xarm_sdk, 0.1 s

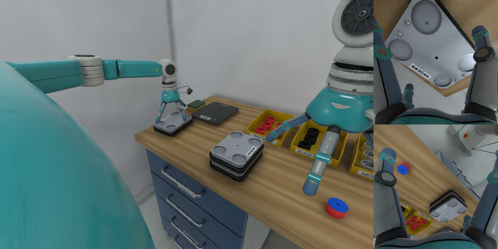R 430 -218 220, 0 0 -100, 0 100 0, 126, tips 0 -77 121, 97 0 108, 0 88 114, -99 0 106. L 597 356 64, 0 0 -100, 9 -100 0, 126, tips 0 73 123, 95 0 110, 0 -73 123, -96 0 108. Camera 109 -220 438, 61 61 -50, 68 -73 -6
right.set_servo_cartesian([430.0, -218.5, 219.7, 179.8, 0.1, -179.8])
right.set_gripper_position(850)
right.move_thumb(0.0, -76.7, 121.3)
right.move_index(96.6, 0.0, 107.8)
right.move_middle(0.0, 88.0, 114.4)
right.move_ring(-98.7, 0.0, 106.1)
left.set_servo_cartesian([596.7, 355.9, 64.0, -179.8, -0.2, 5.1])
left.set_gripper_position(850)
left.move_thumb(0.0, 72.9, 123.1)
left.move_index(94.7, 0.0, 110.0)
left.move_middle(0.0, -72.7, 123.5)
left.move_ring(-96.2, 0.0, 108.4)

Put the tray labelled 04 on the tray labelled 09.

right.set_servo_cartesian([430.1, -218.5, 219.7, 179.8, 0.1, -179.8])
right.move_thumb(0.0, -76.2, 121.6)
right.move_index(97.2, 0.0, 107.4)
right.move_ring(-100.1, 0.0, 104.7)
left.set_servo_cartesian([596.7, 355.6, 60.4, -179.8, -0.2, 5.1])
left.move_thumb(0.0, 73.5, 123.1)
left.move_index(96.8, 0.0, 107.9)
left.move_middle(0.0, -71.9, 123.3)
left.move_ring(-96.2, 0.0, 109.0)
